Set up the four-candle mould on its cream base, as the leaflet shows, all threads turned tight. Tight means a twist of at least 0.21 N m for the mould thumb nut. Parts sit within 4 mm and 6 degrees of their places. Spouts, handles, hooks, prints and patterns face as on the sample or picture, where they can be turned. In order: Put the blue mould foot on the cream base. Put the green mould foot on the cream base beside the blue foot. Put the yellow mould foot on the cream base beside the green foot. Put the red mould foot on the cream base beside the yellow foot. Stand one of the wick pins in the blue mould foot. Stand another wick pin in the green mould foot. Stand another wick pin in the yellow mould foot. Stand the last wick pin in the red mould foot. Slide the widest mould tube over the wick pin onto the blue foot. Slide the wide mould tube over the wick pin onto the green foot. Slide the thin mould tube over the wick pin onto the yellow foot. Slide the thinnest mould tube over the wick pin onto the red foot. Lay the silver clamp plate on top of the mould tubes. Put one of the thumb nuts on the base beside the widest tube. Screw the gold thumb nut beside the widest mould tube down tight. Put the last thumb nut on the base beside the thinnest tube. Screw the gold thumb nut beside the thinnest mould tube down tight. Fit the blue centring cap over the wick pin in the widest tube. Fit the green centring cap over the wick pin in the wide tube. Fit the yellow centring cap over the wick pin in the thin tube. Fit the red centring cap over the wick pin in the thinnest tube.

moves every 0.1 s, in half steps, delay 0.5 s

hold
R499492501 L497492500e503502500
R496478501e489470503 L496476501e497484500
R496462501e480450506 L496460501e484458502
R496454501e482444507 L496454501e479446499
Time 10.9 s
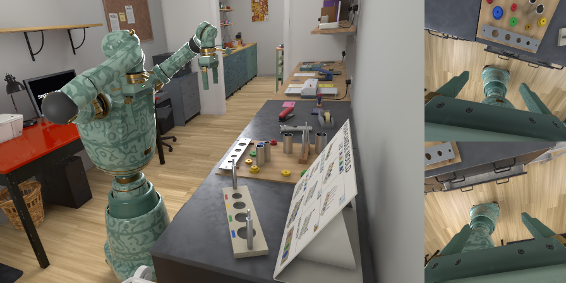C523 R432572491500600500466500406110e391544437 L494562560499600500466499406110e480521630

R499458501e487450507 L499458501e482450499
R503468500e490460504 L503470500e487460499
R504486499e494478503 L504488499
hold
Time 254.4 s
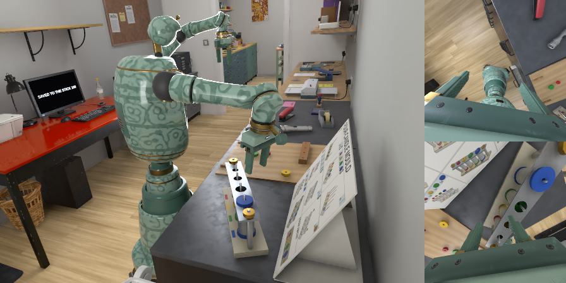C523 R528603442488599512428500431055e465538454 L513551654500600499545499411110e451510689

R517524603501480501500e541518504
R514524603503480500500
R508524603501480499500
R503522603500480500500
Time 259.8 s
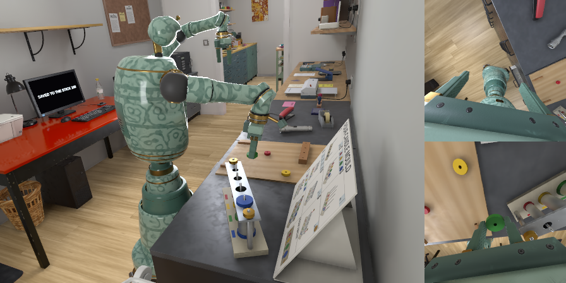C523 R527609473484599505473500404039e466538454 L513551654500600499545499411110e450510689

R485468398e506502500
R488478407500504500500e513508498
R489492422e516512498
R492508453497502500500
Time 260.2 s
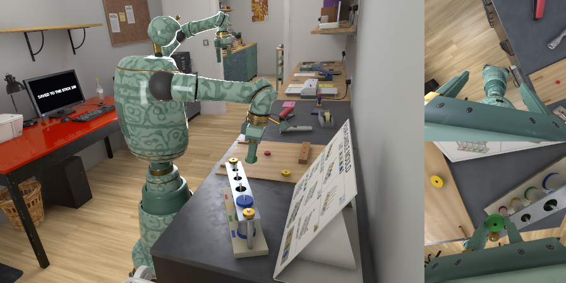C523 R524602451483598506469501405039e461537454 L513551654500600499545499411110e450510689

R498516484
R501512499
hold
hold
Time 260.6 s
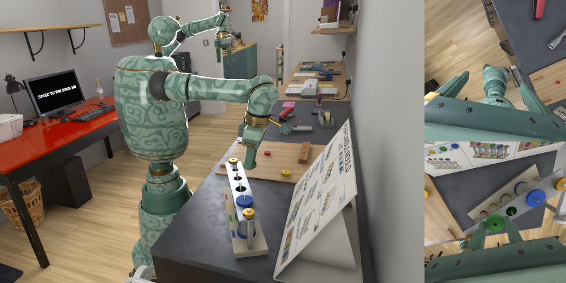C523 R521597429484598507466501406039e463538454 L513551654500600499545499411110e450510689

hold
hold
hold
hold
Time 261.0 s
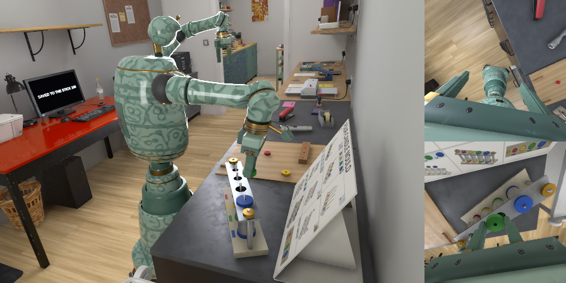C523 R520599425484599506465500406039e464540454 L513551654500600499545499411110e450510689

R483506497
R466510495
R465512496
R475512497
R486512497
R496512499
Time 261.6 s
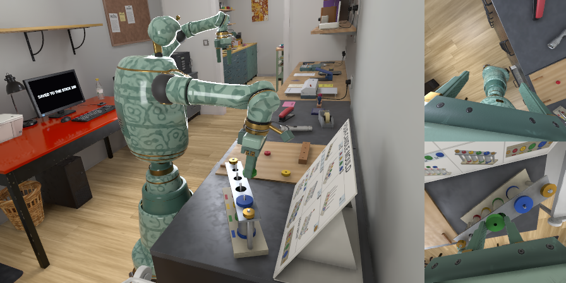C523 R519600425484599506466500406039e463540454 L513551654500600499545499411110e450510689

R497512500
R500512500
R500514500
R500518503
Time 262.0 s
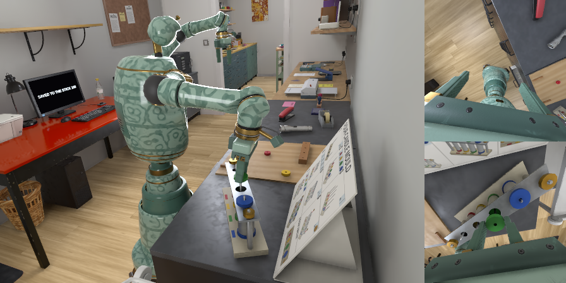C523 R513602424484599506466500406039e458540454 L513551654500600499545499411110e450510689

R500516503e500514497
R499514501
R499514499
R500514500
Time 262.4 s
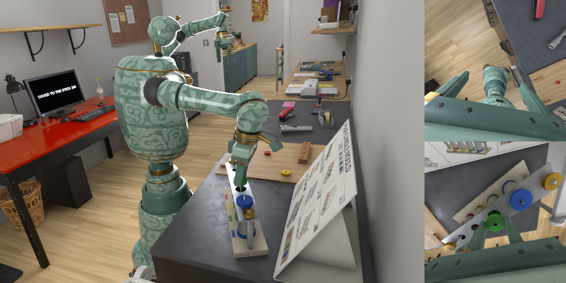C523 R513606424484599506465500406039e458541454 L513551654500600499545499411110e450510689

R500508500
hold
hold
R497500500500500500511
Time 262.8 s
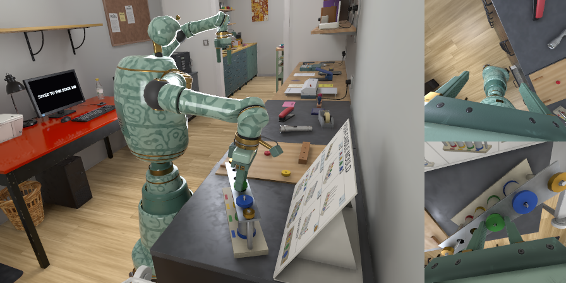C523 R513609425484599506466500406039e458544453 L513551654500600499545499411110e450510689

hold
R500500500
hold
hold
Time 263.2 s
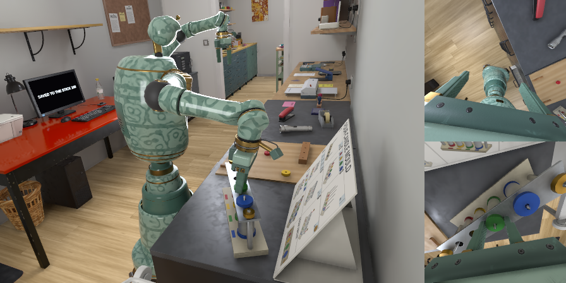C523 R513610425484599506466500406039e458544453 L513551654500600499545499411110e450510689

hold
R500474500
R503452506
R522462529500502503500
R544486558501504504500e533488501
R557506573503506506500e544498501
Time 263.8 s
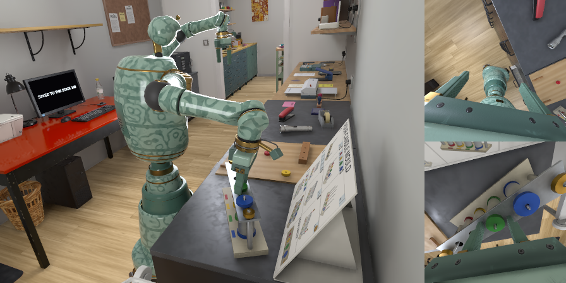C523 R513610425484599506466500406050e458544453 L513551654500600499545499411110e450510689

R559516577503508506500e550502501
R559520577503508506500e554506502
R559522577503506506500
R560522579503506506500
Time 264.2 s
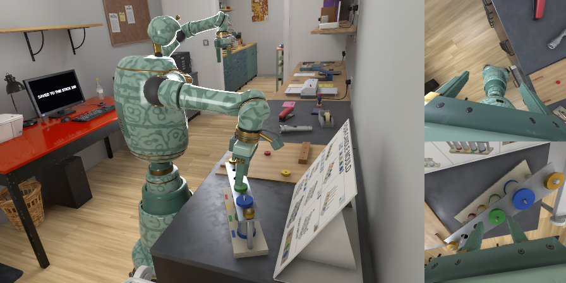C523 R515604427483598506465500406050e459540454 L512551654500600499545499411110e450510689

R560522579503506506500
R559522577504506504500
R559520577504506504500
R559520577503506506500
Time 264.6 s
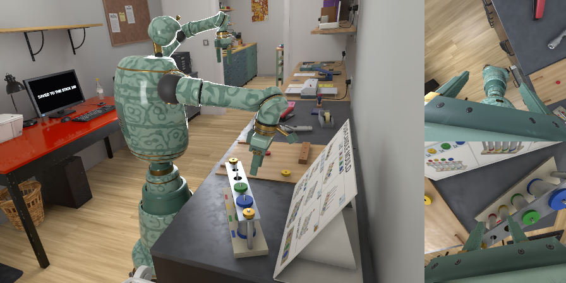C523 R530607446479597509460500409050e473541455 L513551654500600499545499411110e450510689

R560522579503506506500
R557528576503506503500
R553538569503506503500
R537552551503504503500
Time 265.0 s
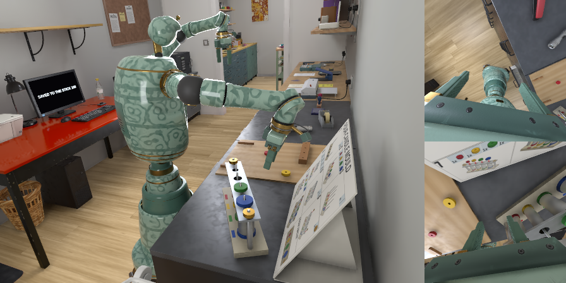C523 R543612463475596512456500410050e487545458 L513551654500600499545499411110e450510689

R522560529501502501500
R509546511
R501524501
R499510499
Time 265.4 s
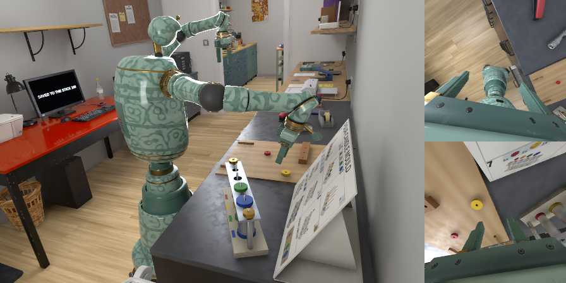C523 R554616478471595515452500412050e499551462 L513551654500600499545499411110e450510689

hold
hold
R499498499
hold
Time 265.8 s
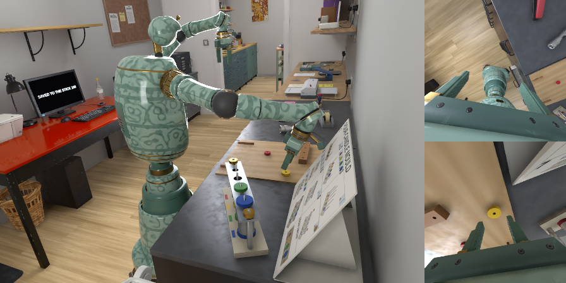C523 R560628486470594517450500413050e507559467 L513551654500600499545499411110e450510689

hold
R497510500
R496522499
R499526499
R500522500
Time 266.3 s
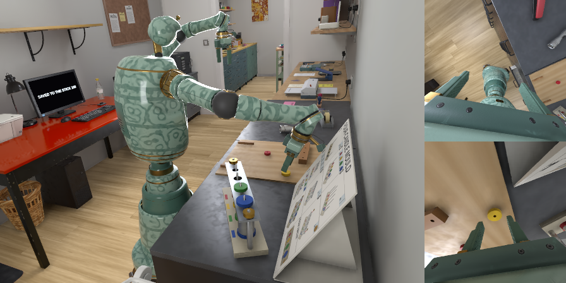C523 R560629486470594517450500413050e507559467 L513551654500600499545499411110e450510689

R499514501
hold
hold
R500498500500500500460
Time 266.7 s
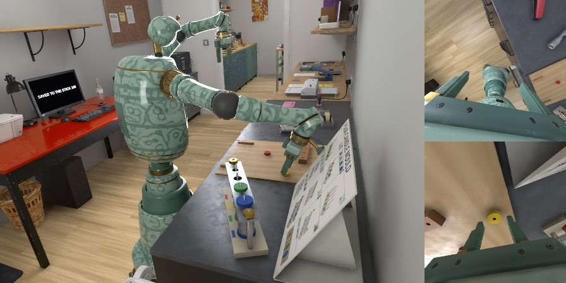C523 R560632486470594517450500413050e507559467 L513551654500600499545499411110e450510689

R500498500500500500460
R500498500500500500460
hold
hold
hold
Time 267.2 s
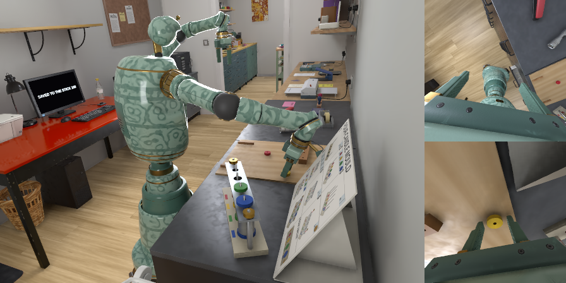C523 R560635486470594517450500413050e508560468 L513551654500600499545499411110e450510689

R499500499500500500490
R499500499500500500490
R499500499500500500490
hold
hold
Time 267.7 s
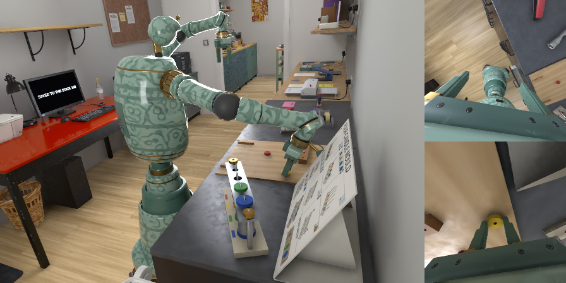C523 R560635486470594517450500413033e508560468 L513551654500600499545499411110e450510689

hold
R499500501
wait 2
R500482500
R497462497
R486448486
R471444469
R456446451
R444450437e442456468
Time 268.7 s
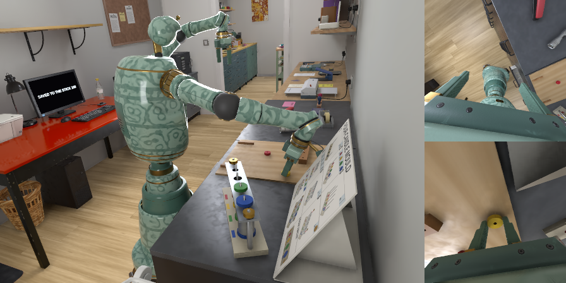C523 R560633486470594517450500413033e507560468 L513551654500600499545499411110e450510689

R438454431e436460471
R438454431e439462477
R440454433e442462482
R440452433e442466485
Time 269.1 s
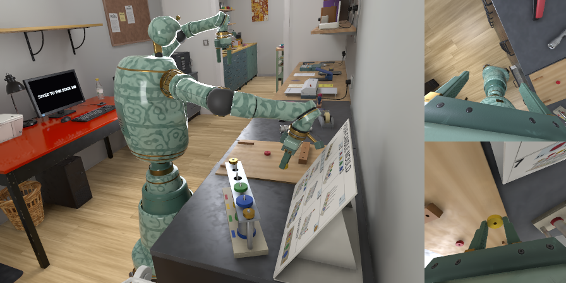C523 R554622479471594517450500413033e500553463 L513551654500600499545499411110e450510689

R438452431e442472488
R438454431
R440454433
R441456434
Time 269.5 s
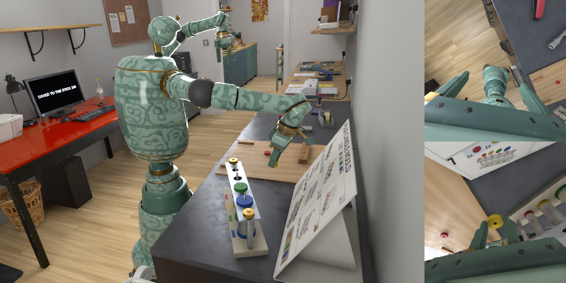C523 R543613466471594517450500413033e490546458 L513551654500600499545499411110e450510689

R447468440
R456484451
R474502472e486506497
R493512490
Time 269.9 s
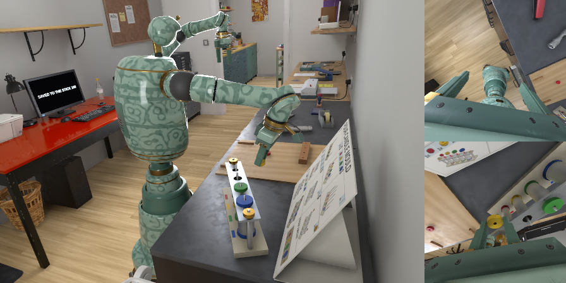C523 R528602449471594517450500413033e474537455 L513551654500600499545499411110e450510689

R501512499
R500504500
hold
hold
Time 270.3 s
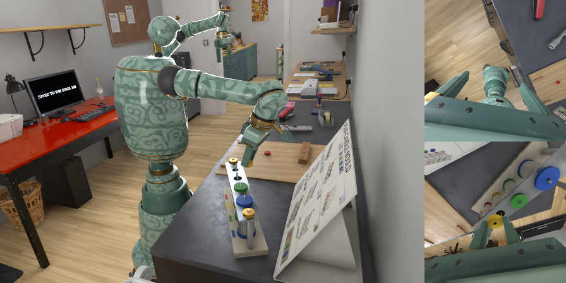C523 R519598439470594517450500413033e468535455 L512551654500600499545499411110e450510689

hold
hold
hold
R482502504
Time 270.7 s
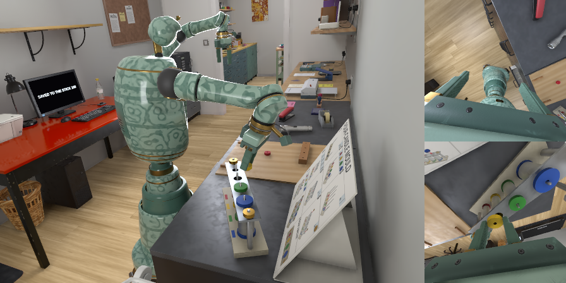C523 R519600438470594517450500413033e468536455 L513551654500600499545499411110e450510689

R465504507
R463506509501502499500
R473506507
R486510503
R494512500
R500512500
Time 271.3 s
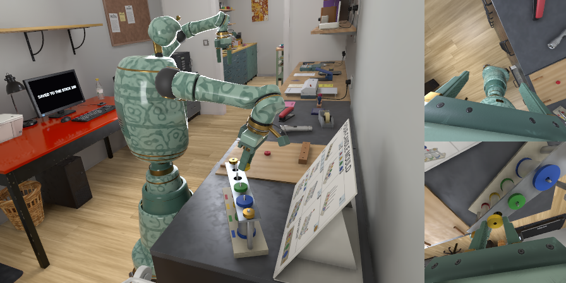C523 R515601439470594517450500413033e464535455 L513551654500600499545499411110e450510689

R500512500
R500514500
R500518500
R501518501
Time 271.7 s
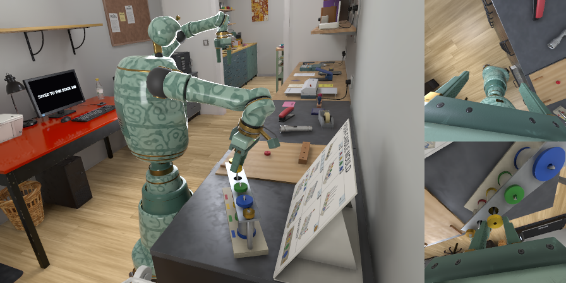C523 R511603440471594517450500414033e461535455 L513551654500600499545499411110e450510689

R500514500
R500514500
R500512500
R499508501
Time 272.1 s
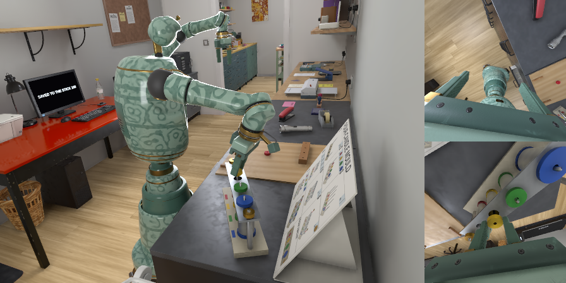C523 R512606440471594517450500414033e461537455 L513551654500600499545499411110e450510689

hold
hold
R499504499500500500511
hold
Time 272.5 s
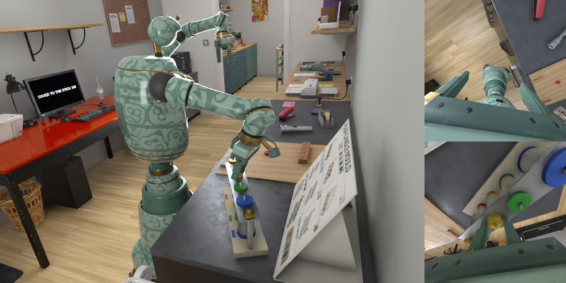C523 R512609440471594517449500414033e462538454 L513551654500600499545499411110e450510689

hold
hold
hold
hold
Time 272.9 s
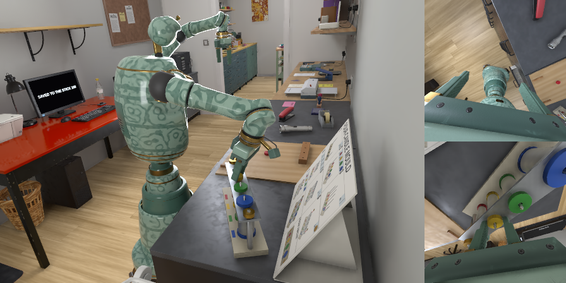C523 R512609440471594517449500414033e462538454 L513551654500600499545499411110e450510689

R500470503
R506448508
R527464535499498499500
R552492564497494497500
R565512580499494496500e538508495
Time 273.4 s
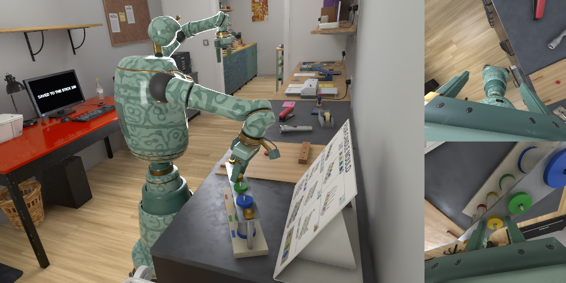C523 R512610440471594517450500414044e462538454 L513551654500600499545499411110e450510689

R565522586499496496500e544518495
R560526587499496496500e548520499
R559526588497494494500e552522504
R559524591499494493500e555522506
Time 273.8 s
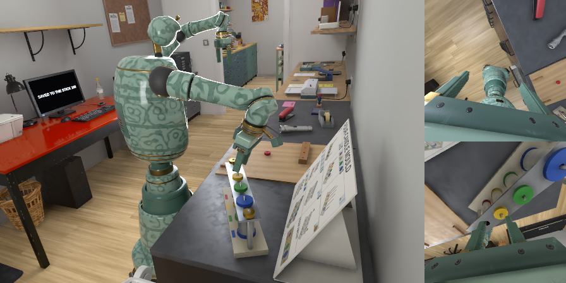C523 R518603448471595515451499413044e465534455 L512551654500600499545499411110e450510689

R555526593500494494500e558526509
R548524594500494494500e558530512
R543524596499496493500
R538524599497496494500
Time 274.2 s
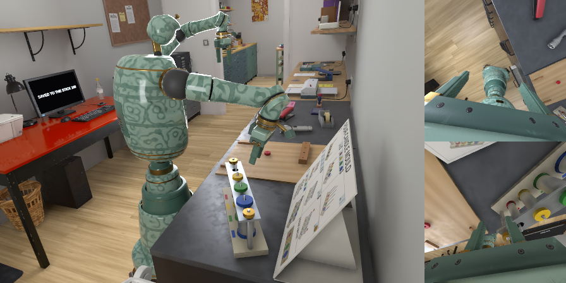C523 R531608467474596512455499411044e475538455 L513551654500600499545499411110e450509689

R532524601497494494500
R524524604500494494500
R515524604500496494500
R512524605499496493500
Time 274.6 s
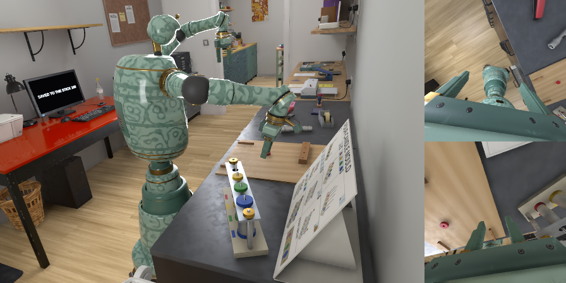C523 R542614488477597510458500409044e488544458 L513551654500600499545499411110e450509689

R511524603499494493500
R508530592499494496500
R506534573500496497500
R503532542
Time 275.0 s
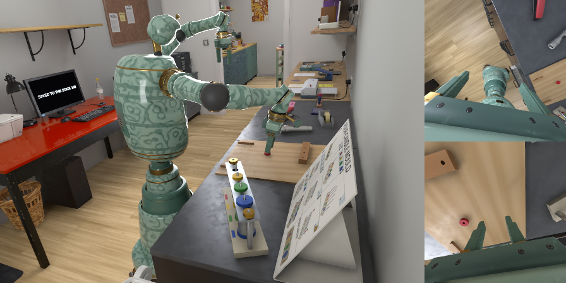C523 R548619510480598508462500408044e501552463 L513551654500600499545499411110e450509689

R500522514
R500512500
hold
hold
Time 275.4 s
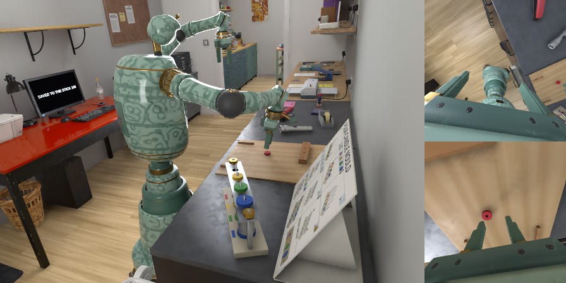C523 R550626530483598506465499406044e513561472 L513551654500600499545499411110e450509689

hold
hold
R497510500
R497524500
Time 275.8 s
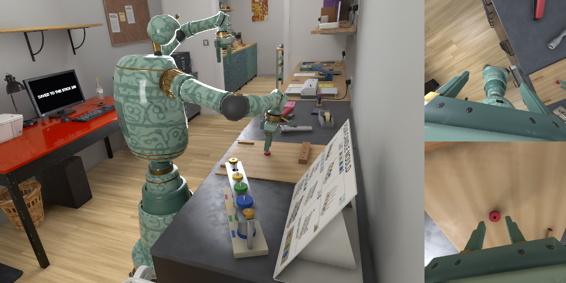C523 R550629532483598506465500406044e514563474 L513551654500600499545499411110e450509689

R500528500
R500524500
R499512499
hold
hold
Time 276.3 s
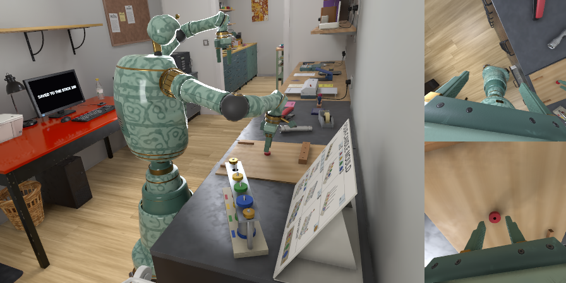C523 R550632532483598506465500406044e514564474 L513551654500600499545499411110e450509689

R500500500499500499460
R500500500499500499460
R499498501500500500461
hold
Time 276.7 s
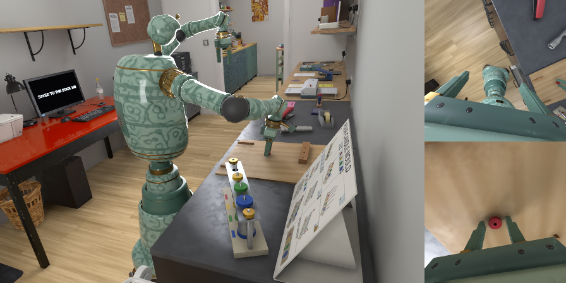C523 R550635532483598506466500406044e514565474 L513551654500600499545499411110e450509689

hold
hold
R500480500
R497460494
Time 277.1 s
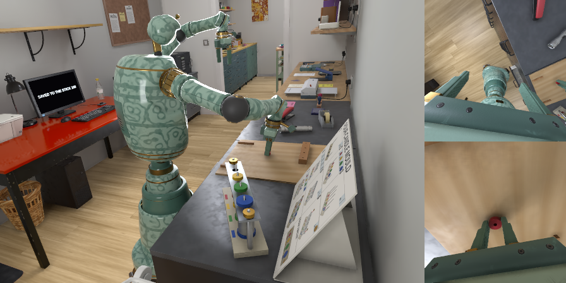C523 R550635532484599506466500406027e514565474 L513551654500600499545499411110e450509689

R488448472500504500500
R475448445500508500500
R465452424500510500500
R459458410501510501500
R458462406500510503500
